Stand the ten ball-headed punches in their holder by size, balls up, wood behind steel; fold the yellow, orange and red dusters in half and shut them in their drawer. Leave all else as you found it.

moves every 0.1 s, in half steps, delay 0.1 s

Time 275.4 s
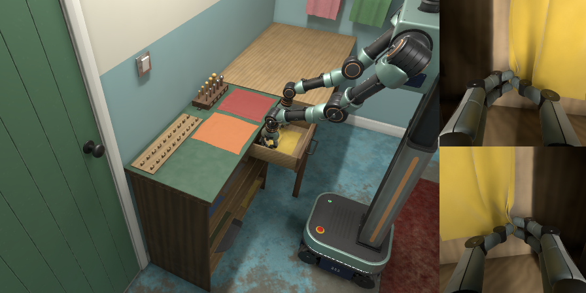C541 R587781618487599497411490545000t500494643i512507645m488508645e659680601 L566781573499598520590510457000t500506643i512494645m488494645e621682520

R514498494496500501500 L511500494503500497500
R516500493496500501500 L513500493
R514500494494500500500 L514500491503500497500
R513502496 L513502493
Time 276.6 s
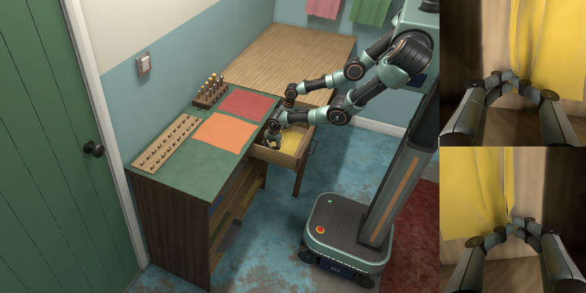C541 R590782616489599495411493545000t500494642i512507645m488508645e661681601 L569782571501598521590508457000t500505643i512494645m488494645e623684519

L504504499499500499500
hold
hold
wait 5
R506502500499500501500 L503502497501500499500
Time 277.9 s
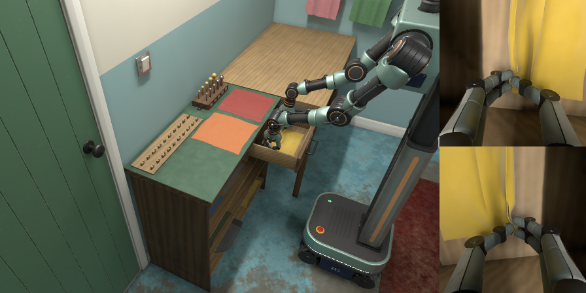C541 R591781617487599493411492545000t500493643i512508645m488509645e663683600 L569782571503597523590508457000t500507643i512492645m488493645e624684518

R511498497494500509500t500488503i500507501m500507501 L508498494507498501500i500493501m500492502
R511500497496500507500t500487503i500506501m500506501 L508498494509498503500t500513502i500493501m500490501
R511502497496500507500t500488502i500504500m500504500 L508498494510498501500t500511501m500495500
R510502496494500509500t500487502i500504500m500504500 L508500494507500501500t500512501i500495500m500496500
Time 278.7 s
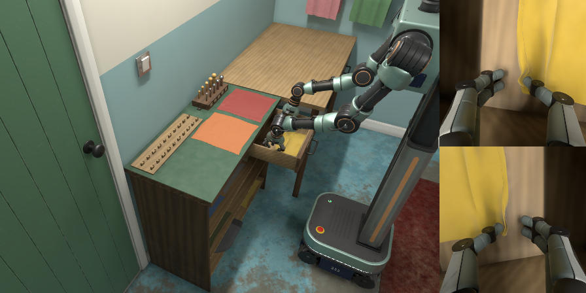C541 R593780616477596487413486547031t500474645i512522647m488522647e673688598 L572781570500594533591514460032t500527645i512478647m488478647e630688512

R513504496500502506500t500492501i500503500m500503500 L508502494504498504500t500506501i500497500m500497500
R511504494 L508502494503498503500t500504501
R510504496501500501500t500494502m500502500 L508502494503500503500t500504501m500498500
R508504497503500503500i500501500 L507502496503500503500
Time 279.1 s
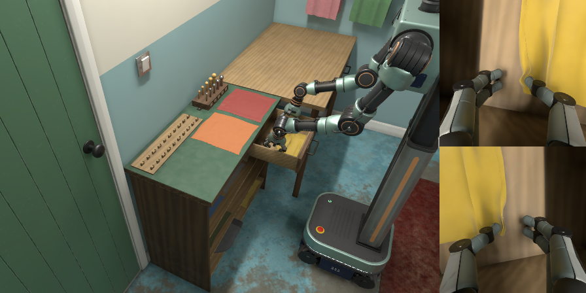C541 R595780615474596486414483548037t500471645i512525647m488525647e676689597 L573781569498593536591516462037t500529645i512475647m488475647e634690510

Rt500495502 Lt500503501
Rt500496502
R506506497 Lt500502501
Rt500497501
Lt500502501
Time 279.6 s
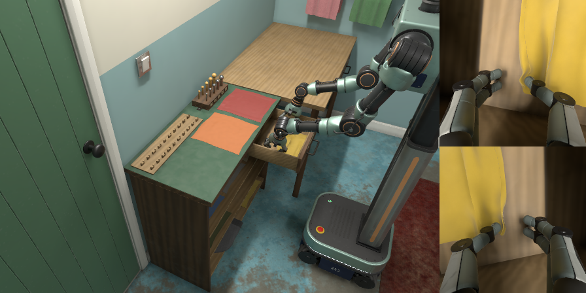C541 R595780615473595487414482548037t500471646i512525647m488525647e678690596 L574780569497593537591518462037t500528645i512475647m488475647e635690509

Rt500497501 Lt500501501
Rt500497501
hold
Rt500497501 Lt500501501
hold
Rt500499501m500499500 Lt500501500i500501500m500501500
R503504500t500500501 Lt500499500
R501502499t500502500i500498500m500498500 L500502500
R499502501t500504499i500497499m500497499 L497502503t500496499i500503499m500503499
R494502503500500503500t500503500i500497500m500497500 L494502506t500498500i500503500m500503500
R490500507t500504499i500498499m500497499 L492500506500500503500t500498500i500502500m500502500
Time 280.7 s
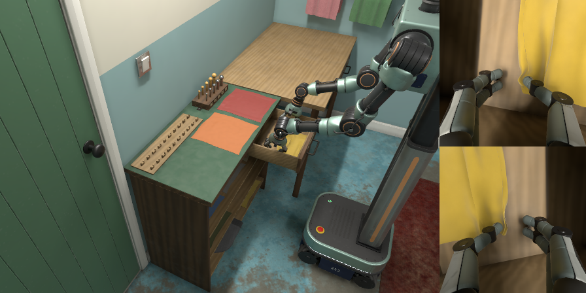C541 R595780615473595487414482548032t500475645i512524647m488524647e678690596 L574781569498593537591517462033t500526645i512476647m488476647e635690509

R489500509t500502500i500498500m500498500 L490500507501498504500t500494499i500505499m500505499
R489500509503500503500t500502500m500498500 L489500509t500499500i500501500m500501500
R490500507t500506498i500495499m500495499 L489500511500500503500t500497499i500504499m500504499
R490500507503502503500t500500501i500499500m500501500 L487500510499500504500t500500501i500501500m500501500
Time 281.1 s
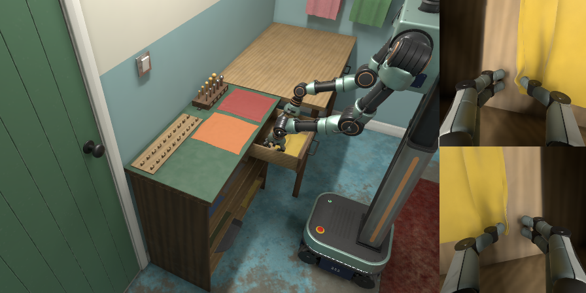C541 R593780616472595487414481548026t500478645i512522646m488521646e676689598 L572781570496593537591519463024t500521644i512480646m488480646e633690510

R489500509504502501500t500503499i500497499m500497499 L490500510t500499500
R490500507t500499501i500500501m500499501 L490500507t500495499i500504499m500504499
R489500506504500499500t500501500m500499500 L489500509499500504500t500498501i500503501m500503501
R490500507506500500500t500505499i500496499m500497499 L490500507i500503501m500503501
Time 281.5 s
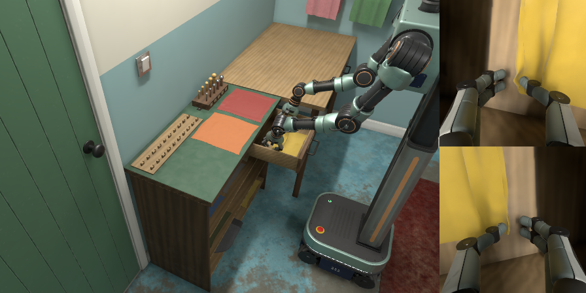C541 R591780618471595490415479548020t500481644i512519646m488518646e674688599 L569781572495593536590520462021t500519644i512482646m488482646e631688512

R493500504t500503501i500496500m500496500 L493498507497500503500t500499502i500502501m500502501
R494500503503500500500t500500501i500499500m500500501 L496500504497498503500t500499500i500502499m500502499
R494498503503500500500t500501500i500498500m500498500 L497500503t500499501i500501500m500501500
R499496501t500500501i500499501m500499501 L500498500503500500500t500497499i500504499m500504499
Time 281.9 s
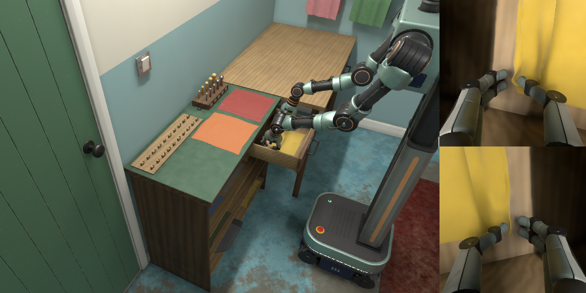C541 R589780619471595492415478547014t500485644i512516646m488516646e672687599 L568781573493593535590521462015t500516645i512484647m488484647e629687514

R503490500499500501500t500503499i500498499m500497499 L501492499507500496500t500500501i500500501m500500501
R506484497496500501500t500509497i500493498m500493498 L506486497508500494500
R507480496494500500500t500499500i500500501m500501500 L507478496t500503501i500497501m500497501
R513480493494498500500i500502501 L513478493501502496500i500497500m500497500
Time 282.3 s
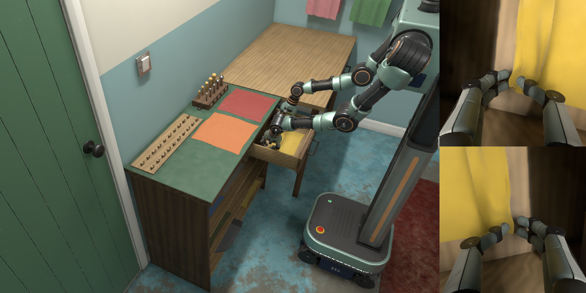C541 R589779619471595492415478547011t500486644i512515646m488514646e673688599 L567780574494593537591521463012t500515645i512486646m488486647e630688513

R517482491494498497500t500493502i500505501m500505501 L514480491501502496500t500503500
R523486489494498497500t500494501i500505500m500505500 L517484486500502494500t500503500i500497500m500497500
R523488486494500494500t500495501m500504500 L520486483497502494500
R527490481494500494500t500495500i500505500m500505500 L523490480497502494500t500504500i500496500m500496500
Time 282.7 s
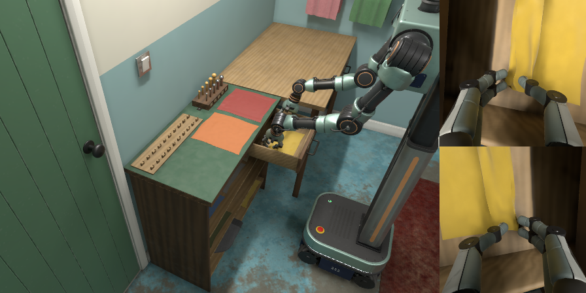C541 R592776618472595487414481547016t500483645i512517646m488516646e676689597 L570776572498592539591518462019t500518646i512483647m488483647e633689510

R528490480494498494500t500496500 L527492479497504494500t500502500m500498500
R531496483494498497500t500495500i500504500m500505500 L525494480497504494500t500504500i500495500m500495500
R530498484494498497500i500504500 L527496484497502494500t500502500i500498500m500497500
R528502486496498496500t500496500i500504500m500504500 L527500487497502494500t500505500i500495500m500495500
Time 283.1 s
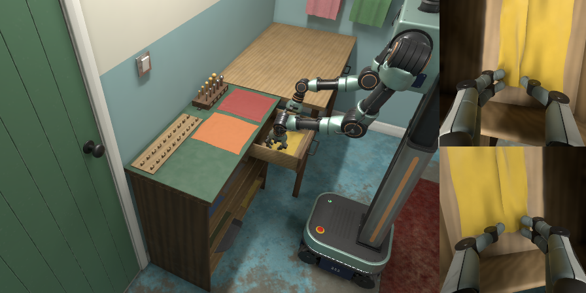C541 R597774614476596483413486547027t500477645i512521646m488521646e681691595 L575774568502593537591514460026t500522646i512479647m488479647e637691508

R527502487496498496500t500497500i500504500m500504500 L528502489497502494500t500502500i500498500m500498500
R528504486496498496500t500496500i500504500m500504500 L527504487499502496500t500505500i500495500m500495500
R527506487497498494500 L527508487499502496500
R527508487 L524508487499502496500
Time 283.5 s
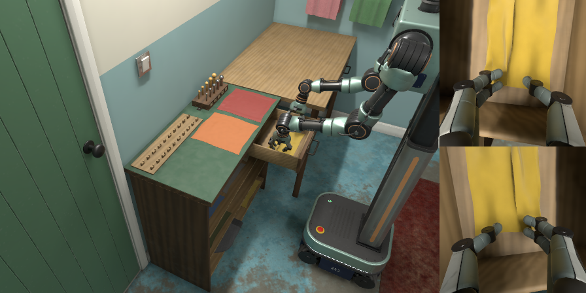C541 R603775611478596480412490547036t500473645i512526647m488526646e684692593 L580775565506594535591510459034t500526646i512475647m488475647e641692507

R521506490 L521506490
R517506494499500499500 L517506491500500497500
R511504494 L513504496499500499500
hold
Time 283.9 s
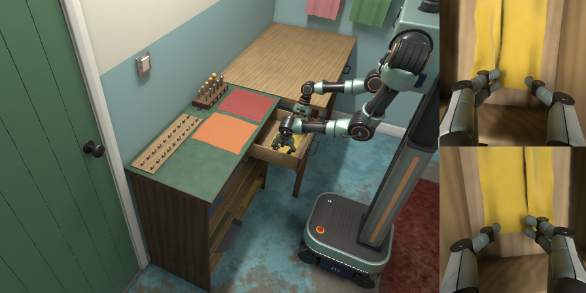C541 R607777609481596479412492546039t500471645i512528647m488528646e687692592 L584777563508594534590507458040t500529646i512472647m488472647e643692505

R503500497
L501498499
R503498500
hold
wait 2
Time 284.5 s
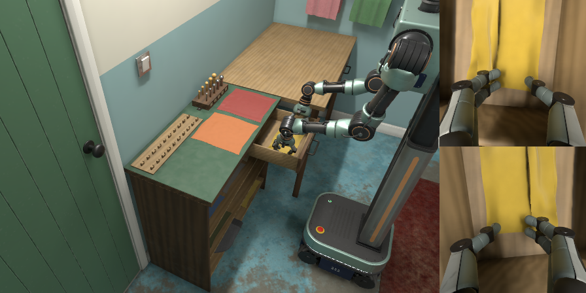C541 R608777609481596479412493546039t500471645i512528647m488528646e687692592 L585777563509594533590507458040t500529646i512472647m488472647e643692505

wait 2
R501500499 L501502499
R501504499 L501504499
R500508500501500499500 L501506499
R500510500 L500508500
R500510500 L501512501500500503500
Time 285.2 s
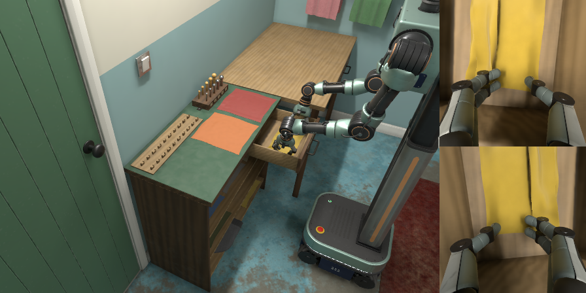C541 R608778609481596479412493546039t500471645i512528647m488528646e687692592 L585778563509594533590507458040t500529646i512472647m488472647e643692505

R501512499 L503512500
R501510499 L504512499
R501510499501500499500 L501510499499500501500
R500508500 L500508500
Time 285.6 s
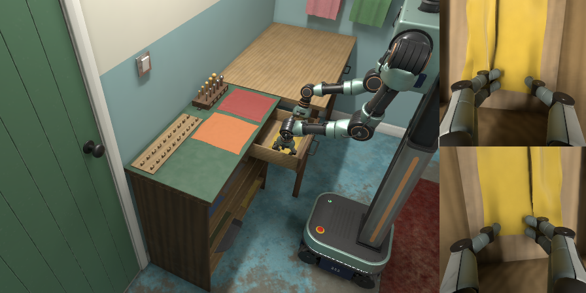C541 R608781609482596479412493546039t500471645i512528647m488528646e686692593 L585781563508594533590508458040t500529646i512472647m488472647e642692506

R500506500 L501508499
R501506499501500501500
R500506500
Lm500500499
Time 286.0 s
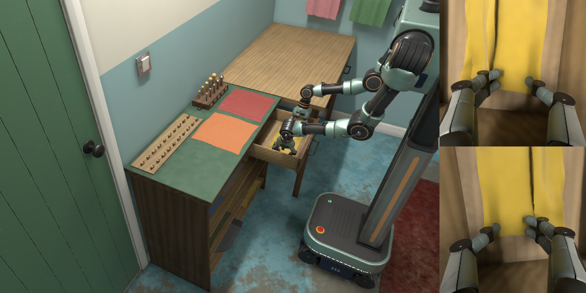C541 R608781609482596480412494546040t500471645i512528647m488528646e685691593 L585781563508594533590507458040t500529645i512472647m488472647e642692506

hold
Rt500500501
hold
Rt500502501i500498500m500498500 Lt500498500i500502499m500502500
R503504500500500503500t500505499i500495499m500496499 L501506499503498503500t500496499i500504499
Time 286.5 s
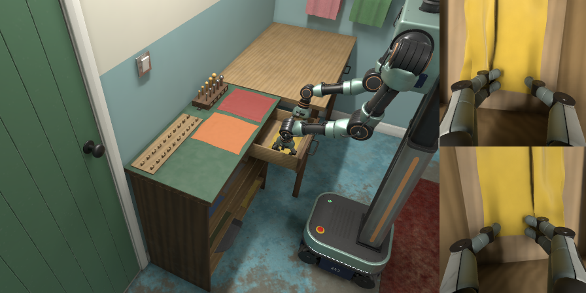C541 R608781609483596480412494546039t500471645i512528647m488528646e684692593 L585781563508594533590507458040t500529645i512472647m488472646e641692506

Rt500511497i500490498m500491498 L501504499t500492498i500507498m500506499
R503502500t500516495i500487497m500487497 Lt500487497i500510498m500509498
R501500499501500504500t500514496i500489497m500489498 L501502499501500504500t500486496i500511497m500512497
Rt500508498m500492499 Lt500488497i500510498m500512498
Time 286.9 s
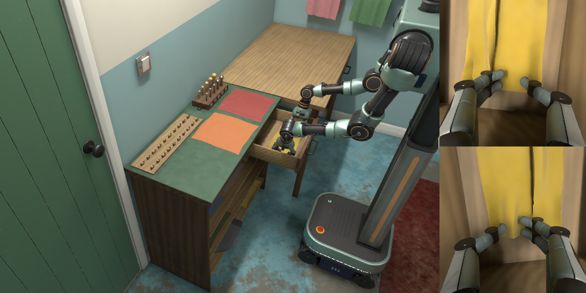C541 R608782609482596480412493546016t500484642i512517644m488518644e685692593 L585782563506594534591509459022t500518643i512481645m488477645e642692506

R503498497501502504500t500500502i500498501m500498501 L506500497501500504500t500494499m500508499
Rt500497503i500501502 Lt500495499i500506499m500506499
L503498500503498503500t500499501i500503500m500503500
R500500500501500504500t500501501i500499501m500499501 L503498500503498503500t500496500i500505500m500505500
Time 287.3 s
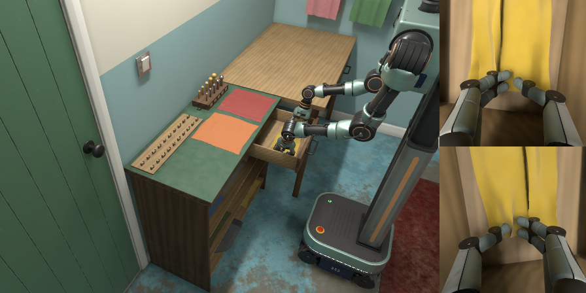C541 R608782609479596481412490547011t500486643i512514645m488514644e687692592 L585782563504594535590511459003t500509640i512490643m488487643e644692505

Ri500498500m500498500 L501500499501498504500t500499501i500502501m500503501
R503500500501502504500t500502500i500497500 L501498499501498504500t500508504i500494503m500497503
R504500499501502504500t500504499i500496499m500496500 L501500499501498504500t500505503i500496502m500497502
R504500499503502506500t500502499m500498500 L501500499501498504500t500497500i500502500m500501500
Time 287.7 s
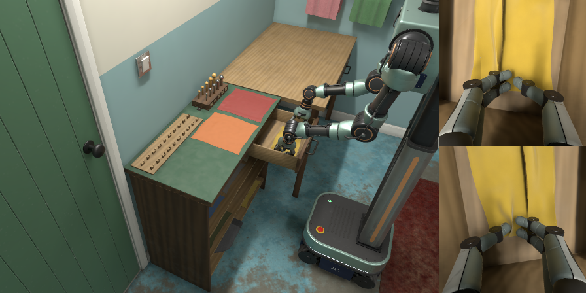C541 R608782609476595482413488547007t500488643i512512645m488513645e688692592 L585782563501593536591514461005t500511643i512489645m488489645e646693504

R501500499503500506500t500502500m500498500 Lt500489496i500509497m500506498
R501500499503500503500t500502500i500498500m500497500 L500500500501500501500t500488495i500510497m500508497
R501500499503502503500t500504499i500497499m500496499 Lt500491496i500508497m500508497
Rt500502500i500498500m500497500 L501498499
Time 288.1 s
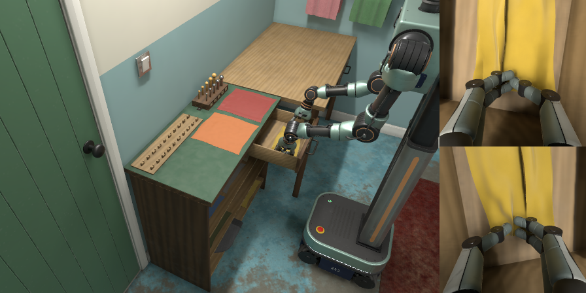C541 R608782609474595484413484548002t500490643i512509644m488510645e690693590 L585782563499593537591516461000t500503641i512495643m488494643e647693504

Rt500504499i500497499m500496499 Lt500495498i500505498m500505499
Rt500505498i500496499m500495499 Lt500507504i500496503m500495503
Rt500507497i500494498m500494498 Lt500502502i500499501m500498501
R500498500t500505498i500495499m500496499 Lt500503504i500500503m500499503
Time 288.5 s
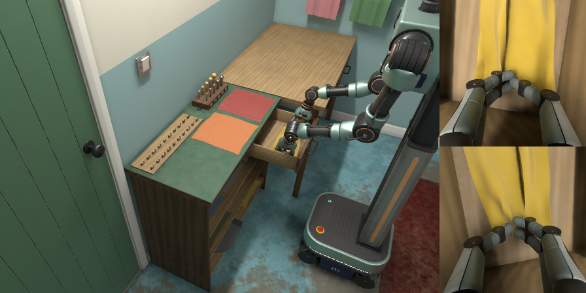C541 R608782609473595485414483548000t500493643i512508644m488507644e690693590 L585782563499593537591516461000t500505642i512494645m488494644e647693504

Rt500506497i500494498m500495498
Rt500508497i500493498m500494498 Lt500499502i500503501m500500502
Rt500503499i500497499m500497499 Lt500496501i500505500m500502502
Rt500501500i500499500m500499500 Lt500495500i500506500m500503501
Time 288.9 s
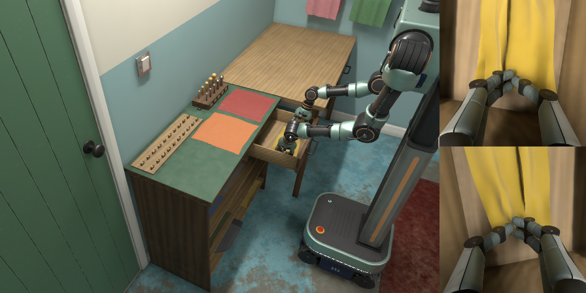C541 R608782609473595485414483548000t500493643i512507645m488507645e690693590 L585781563499593537591516461000t500506646i512495647m488495645e647693504

Rt500502500i500498500 Lm500503501
Li500503498m500500501
Rm500498500 Lt500490495i500508496m500505498
Rt500503499i500497499 Lt500484492i500512494m500509496
Rm500497500 Lt500481490i500515493m500512494
Rt500505498i500495498m500496499
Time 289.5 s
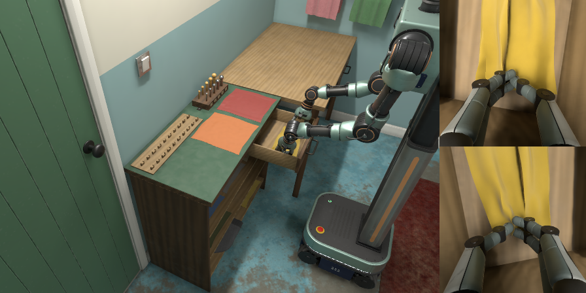C541 R608782609473595485414483548000t500492644i512507646m488507645e690693590 L585781563499593537591517461000t500504646i512497647m488496646e647693504

Rt500507497i500494498m500495498
Rt500509496i500493497m500494497 Lt500484491
Rt500510496i500492497m500493497 Li500514493
Rt500511494i500491496m500491496
Rt500512494i500490496
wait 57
L503504500497500494500
L500504500496502490500t500488493i500510494m500509496
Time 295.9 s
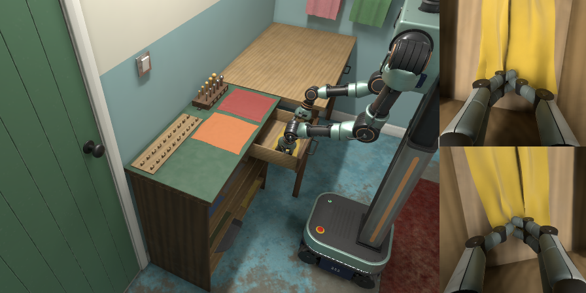C541 R608781609473595485414483548000t500493644i512506645m488506645e690693590 L585781563499593537591517461000t500502645i512498647m488497646e647693504

L500504500496504490500t500503498i500498498m500497499
Lt500504500i500497500m500497501
L503502500499502496500t500512500i500488500m500488501
L501500499499502496500t500506501i500494501m500491503
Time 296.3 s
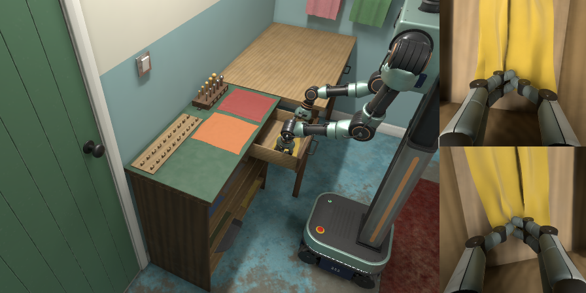C541 R608781609473595485414483548000t500493644i512505645m488506645e690693590 L584781563504594535591511459000t500506645i512496646m488497645e643692505

L500500500499502496500t500512500i500488500m500482502
L500502500499502496500t500505500i500496500m500487502
Lt500512500i500489500m500479501
Lt500507501i500496500m500486502
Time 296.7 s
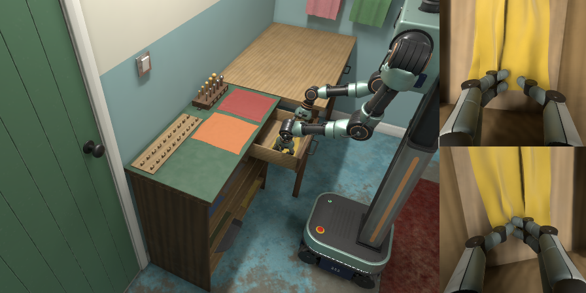C541 R608781609473595485414483548000t500493644i512505645m488506645e690693590 L584782563507594534590508458014t500516645i512485647m488484645e641692506

L503500500499500499500t500514500i500491500m500481501
Li500495500
L503502500499502496500t500514500i500492500m500487500
Lt500511500
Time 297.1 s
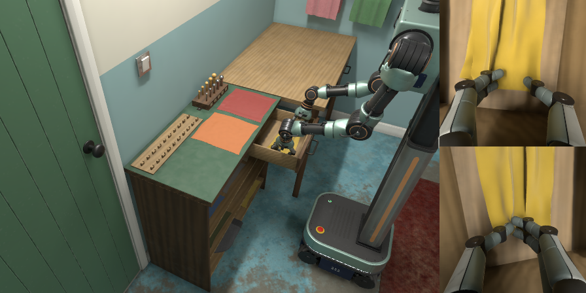C541 R608781609473595485414483548000t500493644i512505645m488506645e690693590 L584781563508594533591507458037t500526645i512477647m488468646e641692506

Lm500496500
Lt500496500i500506499m500501500
L501502499500498503500t500486498i500511497m500509499
L501502499503498506500t500480496i500515496m500515498
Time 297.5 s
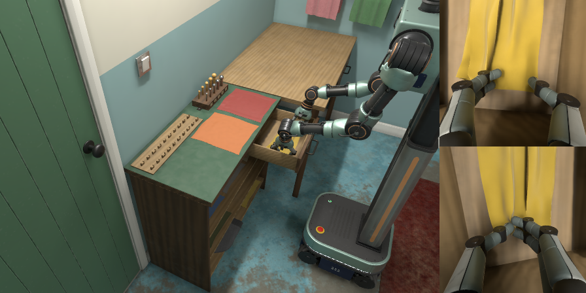C541 R608781609473595485414483548000t500493644i512505645m488506645e690693590 L584782563509594533590506458046t500533645i512476646m488463646e640692506

L503504500503498506500
Lt500491498i500507499m500509499
L504502499t500512504i500486503m500498502
L504502499500500500500m500496503
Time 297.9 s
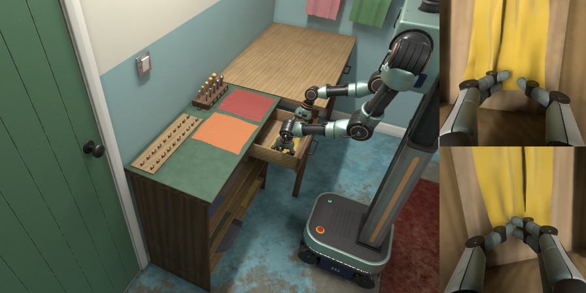C541 R608781609473595485414483548000t500493644i512505645m488506645e690693589 L584782563506594534591509459017t500515641i512488643m488475644e642692506

hold
L504504499500500500500t500509502m500496502
Lt500509502
Lt500509502
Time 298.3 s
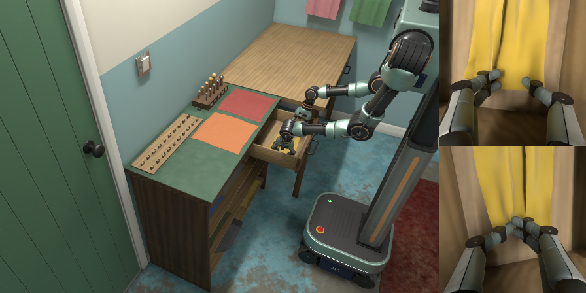C541 R608781609473595485414483548000t500493644i512505645m488506645e690693590 L584782563505594534591510459035t500524644i512473646m488473647e642692506

Lt500510502m500497501
Lt500510503
Lt500511503
hold
Rm500491496 Lt500510502
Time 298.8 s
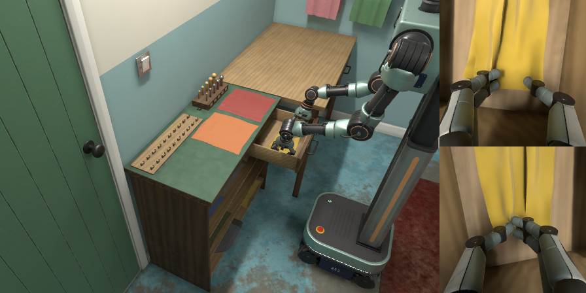C541 R608781609473595485414483548000t500493644i512505645m488506645e690693590 L584781563505594534591510459039t500527645i512473646m488471648e642692506

Lt500510502m500501499
Lt500502501i500501500m500504499
L510506496501500501500t500494499i500505499m500508498
L508506497504500501500t500488497i500509498m500512497
L504506499503498503500t500485495i500512497m500513496
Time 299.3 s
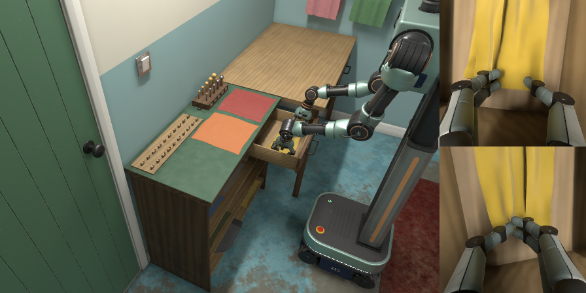C541 R608781609473595485414483548000t500493644i512505645m488506645e690693590 L584781563506594535591510459035t500526645i512474646m488474647e642692505

L500504500501498504500t500487496i500510498m500511497
Lt500491498i500508499m500508499
L504500499503500503500t500494499i500506499m500507499
L504500499503498503500t500498501i500504500m500505500
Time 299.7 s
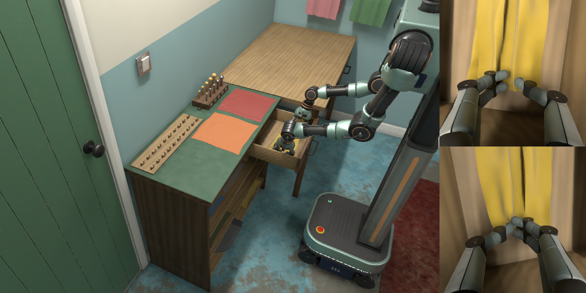C541 R608781609473595485414483548000t500493644i512505645m488506645e690693590 L584782563504593536591512460007t500510640i512486644m488486643e643692505

L504500499503498503500
L503500500501498504500t500502502i500500501m500501501
Lt500500501i500501501m500502501
L503500500501498504500t500501501i500500501m500501501
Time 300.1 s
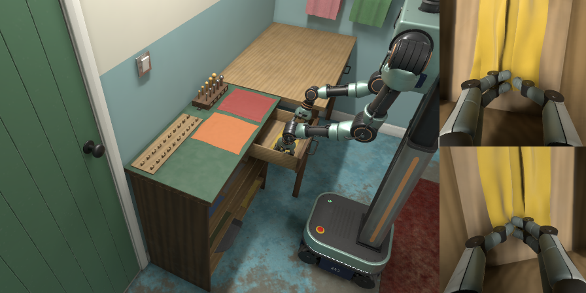C541 R608781609473595485414483548000t500493644i512505645m488506645e690693589 L585782563501593538591515461002t500509641i512489644m488490643e645693504

L503500500503498506500t500496500i500503500m500503500
L504502499503498506500t500494498i500505498m500505499
L503502500504498504500t500492497i500507498m500507498
L503502500503498503500t500494497i500506498m500507498
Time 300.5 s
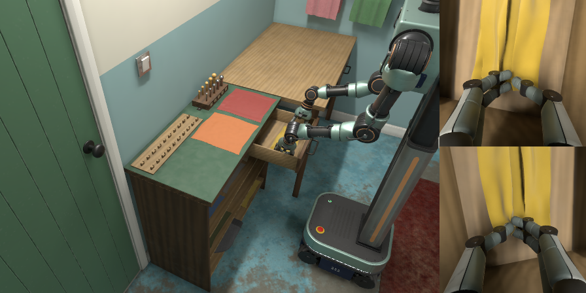C541 R608781609473595485414483548000t500493644i512505645m488506645e690693589 L584782563498592539591518462000t500507642i512491644m488491644e647693503

Lt500496499m500506499
Lt500497499i500501500m500505499
L504502499500500500500
Lt500493497i500504499m500508497
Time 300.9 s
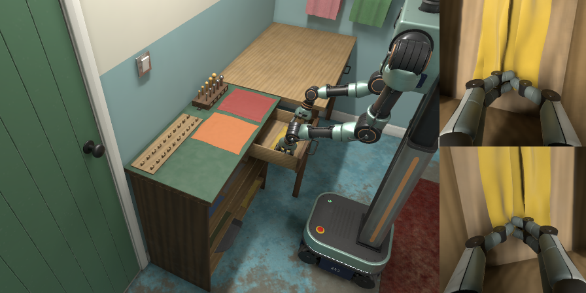C541 R608781609473595485414483548000t500493644i512505645m488506645e690693590 L584782563495592540591521464000t500505641i512495643m488493644e648693503

hold
L503502500500500500500
Lt500493497i500504498m500509497
hold
hold
Li500504499
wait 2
Lt500493497i500505498m500510497
hold
Lt500492496
L504502499
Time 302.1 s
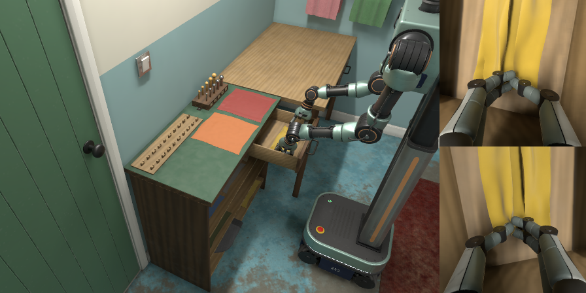C541 R608781609473595485414483548000t500493644i512505645m488506645e690693590 L584782563494591540591521464000t500504642i512497643m488493645e649693503

Lm500510496
L503502500
R500494500497500500500 L501496499500500497500i500505498
R499486501496498501500 L499488499500502494500
R496478501 L496478501500502494500t500495498
